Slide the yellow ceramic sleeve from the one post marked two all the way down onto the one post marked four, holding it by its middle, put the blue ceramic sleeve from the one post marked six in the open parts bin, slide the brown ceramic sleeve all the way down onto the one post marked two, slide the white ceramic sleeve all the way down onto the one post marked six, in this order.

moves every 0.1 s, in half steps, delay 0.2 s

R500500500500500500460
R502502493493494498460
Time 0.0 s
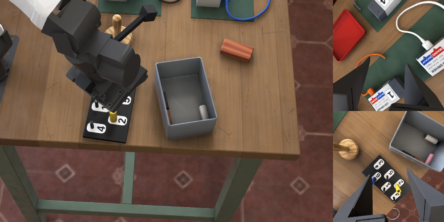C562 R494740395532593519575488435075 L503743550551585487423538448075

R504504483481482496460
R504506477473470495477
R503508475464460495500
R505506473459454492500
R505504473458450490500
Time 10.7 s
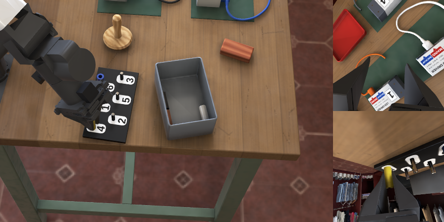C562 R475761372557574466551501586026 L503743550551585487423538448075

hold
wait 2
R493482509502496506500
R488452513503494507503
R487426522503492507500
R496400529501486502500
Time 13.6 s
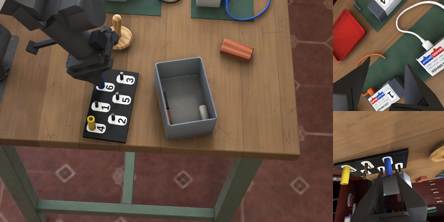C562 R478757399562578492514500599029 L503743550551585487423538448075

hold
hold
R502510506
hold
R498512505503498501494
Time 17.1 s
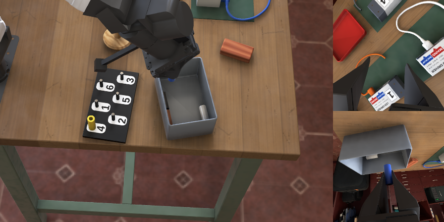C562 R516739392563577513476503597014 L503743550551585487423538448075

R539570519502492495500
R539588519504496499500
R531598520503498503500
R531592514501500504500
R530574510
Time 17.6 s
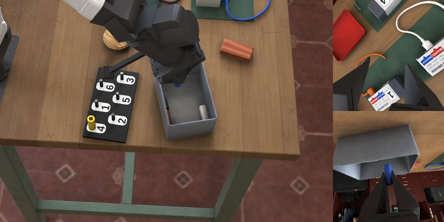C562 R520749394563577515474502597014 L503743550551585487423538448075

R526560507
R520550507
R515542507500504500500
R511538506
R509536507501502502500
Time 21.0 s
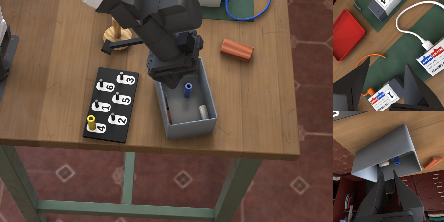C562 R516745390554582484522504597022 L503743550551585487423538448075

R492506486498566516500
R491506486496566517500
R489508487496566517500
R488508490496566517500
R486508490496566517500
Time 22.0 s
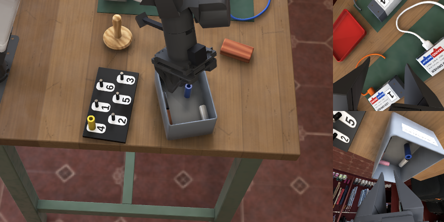C562 R516746387521588457577512562022 L503743550551585487423538448075

R480508480495566519500
R481508479494564517500
R486506480494560517500
R488506481495554515500
R490506480494546513500
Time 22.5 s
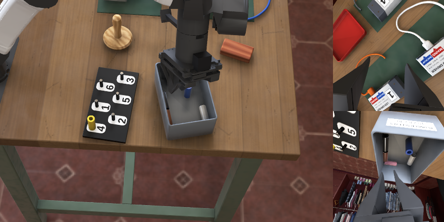C562 R517747385500588453592518535022 L503743550551585487423538448075

R491506482494536511500
R492506486495526508500
hold
hold
hold
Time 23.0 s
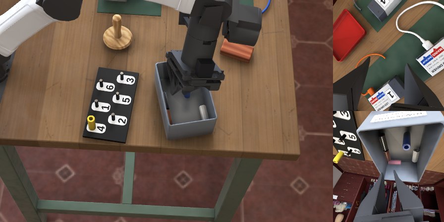C562 R517747384488588453596522517022 L503743550551585487423538448075

hold
hold
R494528485496500512500
R492550484496496519500
R489566483496496523500
R487572483497494525500
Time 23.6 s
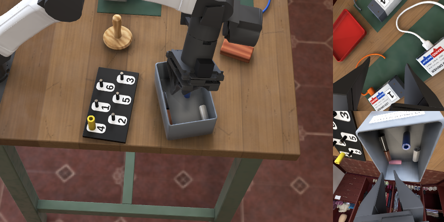C562 R517748384487588453596522515022 L503743550551585487423538448075

R487568482495496521500
R488560479496496519500
R488556479495498515500
R488554479
R488548479
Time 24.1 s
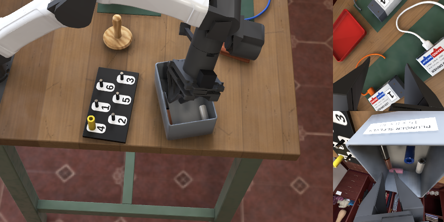C562 R515756383480586453593531517022 L503743550551585487423538448075

R490542480
R492538479
R493540481
R492550486500500506500
R495552491503500503496
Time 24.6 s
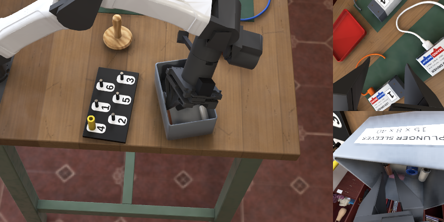C562 R515761382478585452593533516022 L503743550551585487423538448075

R506530493504500494500
R515510494502500484500
R520500497505500479500
R521492498504500477500
R521494498504500477500
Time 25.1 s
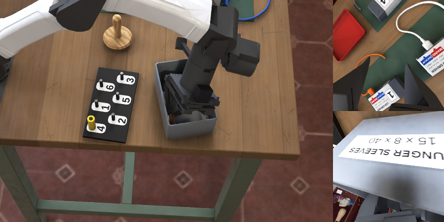C562 R514765381478585452593533517018 L503743550551585487423538448075

R519494499505500479500
hold
hold
hold
R517494500504500488496
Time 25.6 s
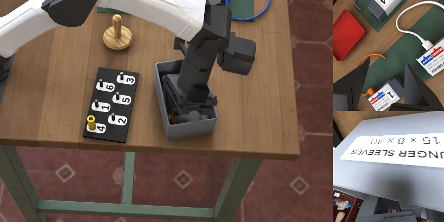C562 R514765381483587453595528517018 L503743550551585487423538448075

hold
R516494498504502488496
R515494499
R515494499504502488496
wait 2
R502484512503502501500
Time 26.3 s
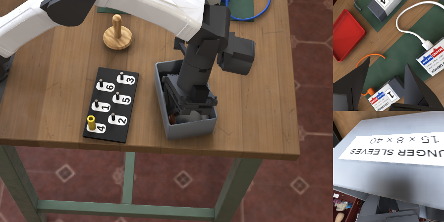C562 R515765381484587453595527518014 L503743550551585487423538448075

R493470522503502514500
R503454529506498515500
R517438532504492511500
R516418537506482500500
R508398538509474490500
R497400527513466484500
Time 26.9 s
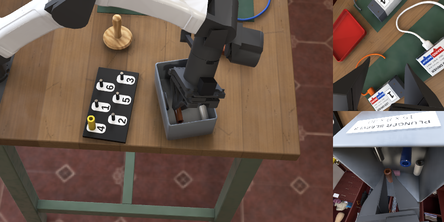C562 R518756383486587453595526519014 L503743550551585487423538448075

R487402511517460476500
R465414498521454477500
R441446492524448484500
R426480485527444492500
R419506484529442497500
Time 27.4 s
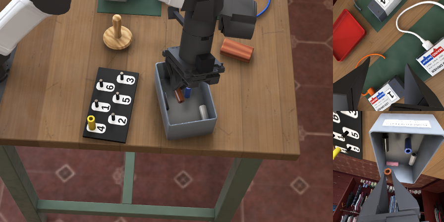C562 R514742386500591458591517539014 L503743550551585487423538448075

R418514488532440499500
R422510493533438496500
R425504494531438492500
R427502494531440492500
R428504491529444491500
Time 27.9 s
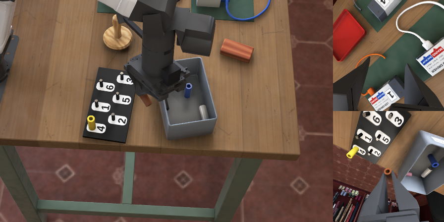C562 R496745383506597475576512564014 L503743550551585487423538448075

R434508491525450493500
R446512488521458492500
R458516490516468492500
R474520493
R484522498508484493500
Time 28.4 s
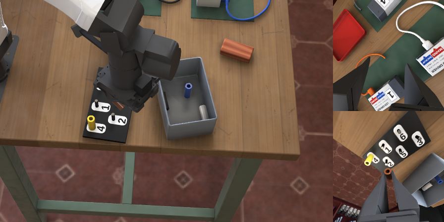C562 R483747380510599491560501580014 L503743550551585487423538448075

R494516500504488494500
R500508500
hold
hold
hold
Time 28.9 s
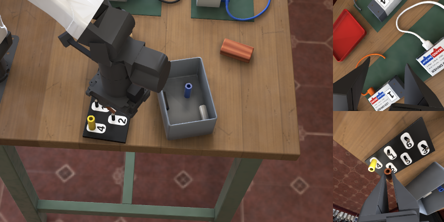C562 R481750380511599495555498584014 L503743550551585487423538448075

hold
R500518504504502499509
R500534506505506502500
R500544506
R500548504505506502509
R501548504
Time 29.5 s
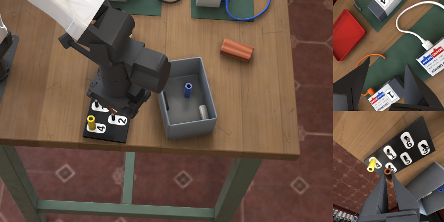C562 R481752380511599495555498584014 L503743550551585487423538448075

R501546504
R501542504
R501542504504502500509
R501544502503500503500
R502542499503498503500
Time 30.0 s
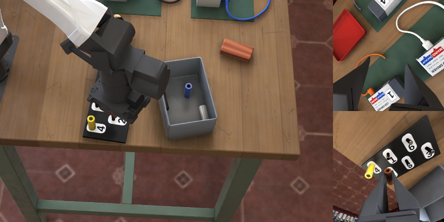C562 R481757380511599495555498583015 L503743550551585487423538448075

R501540497
R501536497503500501500
R503530497
hold
hold
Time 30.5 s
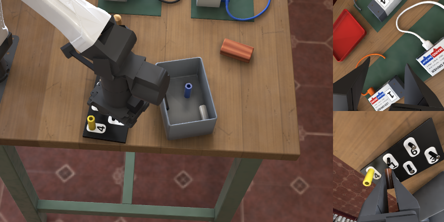C562 R480761381508600497555498583015 L503743550551585487423538448075

R507518495
hold
hold
R497492503500500500492
R491466510498500501500
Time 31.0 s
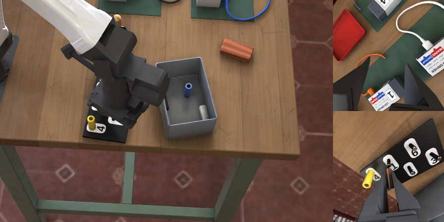C562 R480762381508600497555498583015 L503743550551585487423538448075

R498450507495502498500
R507438502492502490500
R521444492485502478500
R529458487477502468500
R527470487472502461500
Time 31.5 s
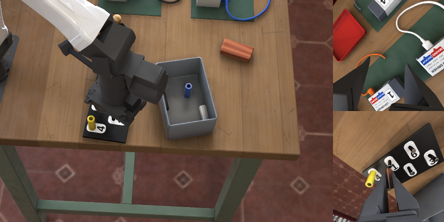C562 R480758381509599496555498583014 L503743550551585487423538448075

R521482488468502456500
R515486490468504455500
R519482488466504451500
R526478484465504447500
R530476482464504445500
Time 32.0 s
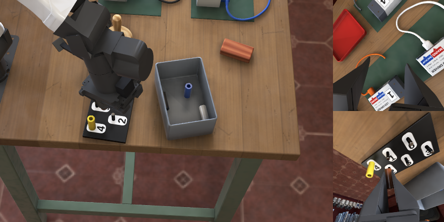C562 R481754381530594482554499584014 L503743550551585487423538448075

R526476484465504447500
R522478485465504449500
R518478487467502453500
R517482489469498458500
R515484490474498465500
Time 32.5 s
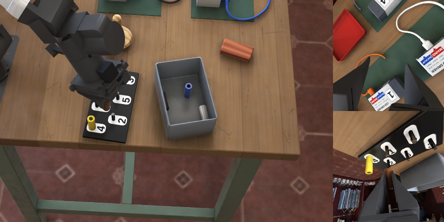C562 R482752380553578467554499584014 L503743550551585487423538448075

R514488492478498470500
R510498494
R505506496488500485500
R502508495
hold
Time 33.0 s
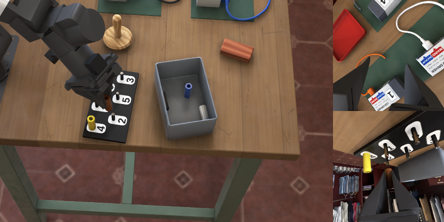C562 R482751380564566460553499585014 L503743550551585487423538448075

hold
hold
hold
hold
hold
